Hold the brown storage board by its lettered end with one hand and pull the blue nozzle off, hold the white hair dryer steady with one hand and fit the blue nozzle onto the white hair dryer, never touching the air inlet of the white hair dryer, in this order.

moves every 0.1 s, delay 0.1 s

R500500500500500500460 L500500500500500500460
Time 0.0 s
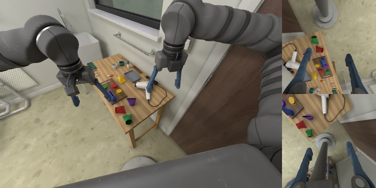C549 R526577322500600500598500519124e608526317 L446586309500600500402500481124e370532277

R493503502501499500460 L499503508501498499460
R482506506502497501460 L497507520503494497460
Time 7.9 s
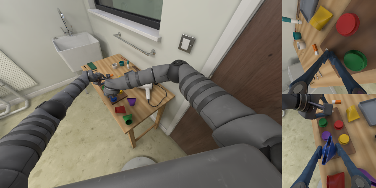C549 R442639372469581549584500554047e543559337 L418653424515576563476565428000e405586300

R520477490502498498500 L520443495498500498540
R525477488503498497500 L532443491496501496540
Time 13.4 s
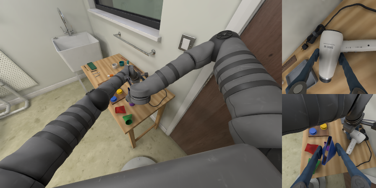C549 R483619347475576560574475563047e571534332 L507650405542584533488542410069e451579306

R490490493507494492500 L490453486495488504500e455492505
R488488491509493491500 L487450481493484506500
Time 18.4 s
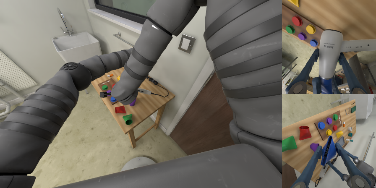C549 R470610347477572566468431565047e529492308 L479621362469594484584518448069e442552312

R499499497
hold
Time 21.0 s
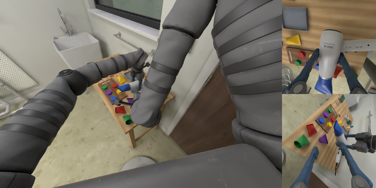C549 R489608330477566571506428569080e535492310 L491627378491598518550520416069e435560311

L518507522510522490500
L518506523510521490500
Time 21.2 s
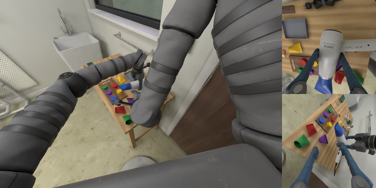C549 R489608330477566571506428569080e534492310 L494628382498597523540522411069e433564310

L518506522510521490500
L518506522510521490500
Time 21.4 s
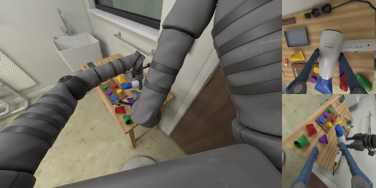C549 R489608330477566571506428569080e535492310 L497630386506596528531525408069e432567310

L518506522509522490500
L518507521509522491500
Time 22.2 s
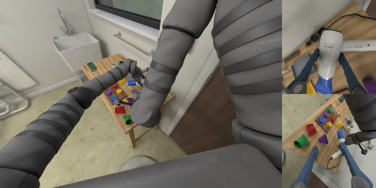C549 R489608330477566571506428569080e534492310 L508642399540585535493540409069e439580306

L505531506
L502518502
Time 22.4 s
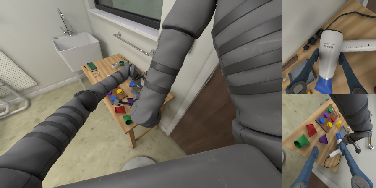C549 R489608330477566571506428569080e534492310 L510649401544583535489543411069e443583305

L501508500
hold
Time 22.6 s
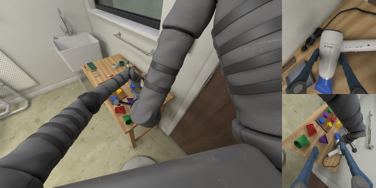C549 R489608330477566571506428569080e534492310 L510651401545582535488544411069e444583305

L500503500
hold
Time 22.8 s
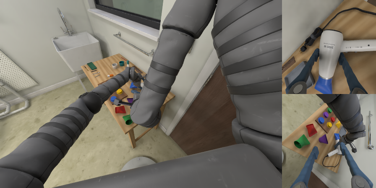C549 R489608330477566571506428569080e534492310 L510651401545583534488543411069e445583305

hold
L500502500501500500513
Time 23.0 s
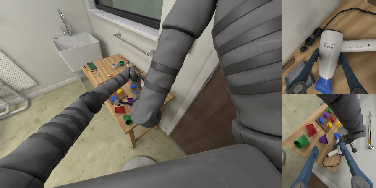C549 R489608330477566571506428569080e534492310 L510651401545583534488543411069e445583305

L499499500
L496491497
L491482494
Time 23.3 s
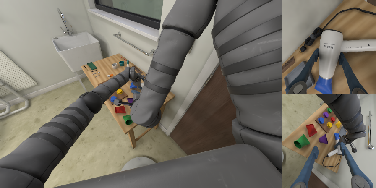C549 R489608330477566571506428569080e535492310 L510651401545583534488543411079e444583305

L484472489
L480464484
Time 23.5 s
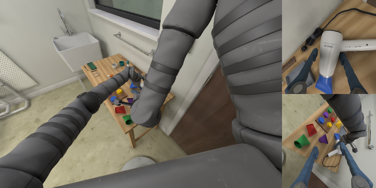C549 R489608330477566571506428569080e534492310 L508648400544583535488544411082e437583305

L477459482e449493497
L476458481
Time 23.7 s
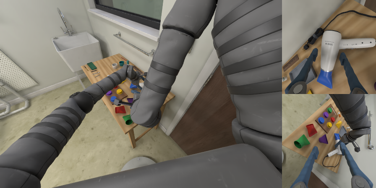C549 R489608330477566571506428569080e535492310 L505642398544582535488545411082e428582305

L479461483
L482468486
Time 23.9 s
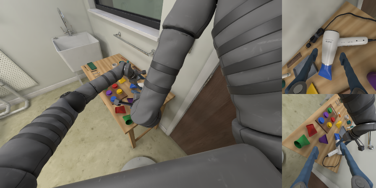C549 R489608330477566571506428569080e535492310 L501635395545582536488545411082e421580304

L489479491
hold
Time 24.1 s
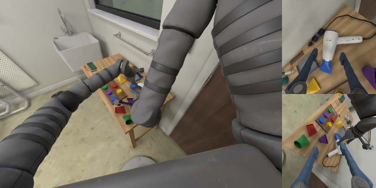C549 R489608330477566571506428569080e535492310 L499630392545582535488545411082e417578304

L498496498
hold
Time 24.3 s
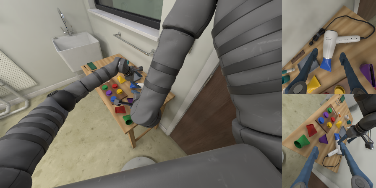C549 R489608330477566571506428569080e535492310 L498629392545582535488544411082e417578304

hold
hold
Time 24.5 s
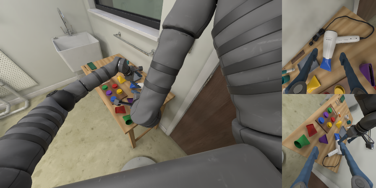C549 R489608330477566571506428569080e534492310 L498629392545582535488544411082e416578304

hold
hold
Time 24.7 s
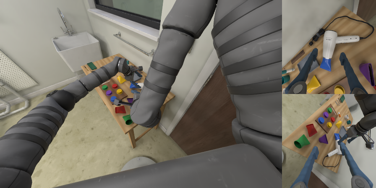C549 R489608330477566571506428569080e535492310 L498629392545582535488544411082e416578304

hold
hold
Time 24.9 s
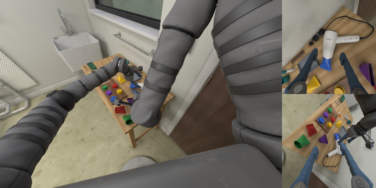C549 R489608330477566571506428569080e535492310 L498629392545582535488544411082e416578304

hold
hold
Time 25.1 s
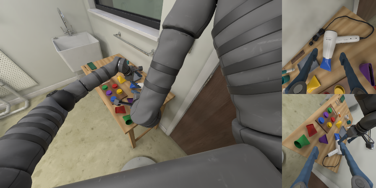C549 R489608330477566571506428569080e534492310 L498629392545582535488544411082e416578304

done
